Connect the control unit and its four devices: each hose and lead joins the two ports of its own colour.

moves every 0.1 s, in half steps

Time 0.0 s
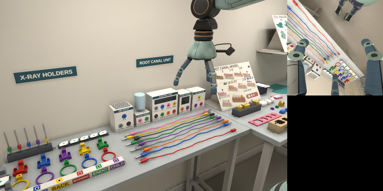C522 R549556410499600500433499426142t500418647i571541647m429541647e615479353

Rt500501500i499499500m501499500
Rt500504500i494496501m506496501
Rt500522506i478487506m522487506
Rt500535507i476487505m524487505
Rt500535505i476487503m524487503
Rt500539498i476487500m524487500
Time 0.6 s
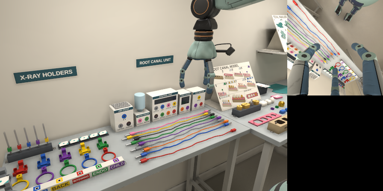C522 R549556410499600500433499426088t500451654i547527652m453527652e615479353

Rt500541490i477486498m523486498
Rt500540483i480488496m520488496
Rt500536476i486492495m514492495
Rt500531471
Rt500524474
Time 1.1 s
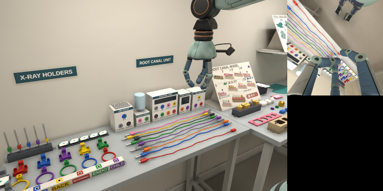C522 R549556410499600500433499426020t500507632i520512648m480512648e615479353

Rt500516479
Rt500507485
Rt500503491
Rt500500494 B501500495
Rt500500496 B504501482
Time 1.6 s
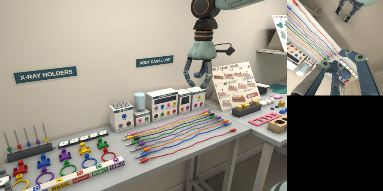C522 R550556410499600500433499426032t500528603i519511647m481511647e615479353

B507502465
B511502450
B513502440
B514502436
Rt500500501 B514502434
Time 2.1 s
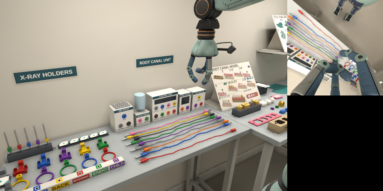C522 R556556425499600500420499440032t500528600i519511647m481511647e610479357

B513502440
Rt500500502 B510502452
B507501466
B504501484
hold
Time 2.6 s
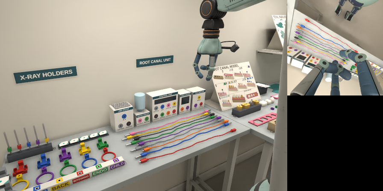C522 R564556436499600500412499453032t500528602i519511647m481511647e606479360

hold
hold
hold
hold
hold
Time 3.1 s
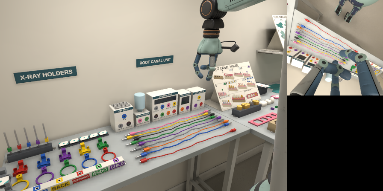C522 R564556436499600500412499453032t500528602i519511647m481511647e606479360

hold
hold
R500508500e500506500
R500518500e500518500
R502526498e500528500
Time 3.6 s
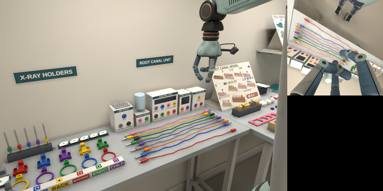C522 R564559436499600500412499453032t500528602i519511647m481511647e606481360

R502530498500500500500e500538500
R500538500e500544500
R500548500e500546500
R500548500e500542500
R500544500e500540500
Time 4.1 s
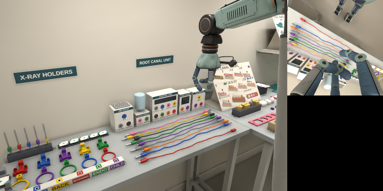C522 R565571435499600500412499453032t500528602i519511647m481511647e606492360

R498538502e500538500
R498538502e500538500
R500540500e500538500
R500538500e500538500
R500540500e500540500
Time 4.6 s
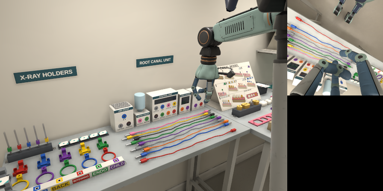C522 R564582436499600500412499453032t500528602i519511647m481511647e606503360

R500542500e500540502
R500542502e498540502
R498544502e498540502
R498540500e500540502
R500538500e500540500
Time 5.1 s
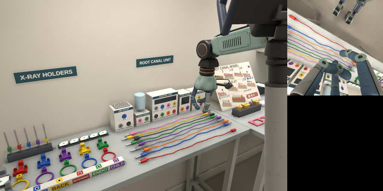C522 R564592436499600500412499453032t500528602i519511647m481511647e606514361

R500540500e500542500
R500540500e500542500
R500542500e498542502
R500542502e498544502
R500540502e500544500
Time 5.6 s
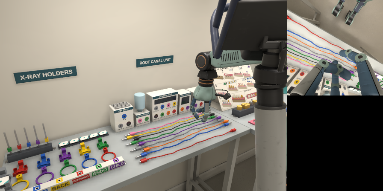C522 R564605436499600500412499453032t500528602i519511647m481511647e606525361

R500538500e500544500
R500540500e500544500
R500538500e500542500
R500538500e502542500
R500538498e502542498
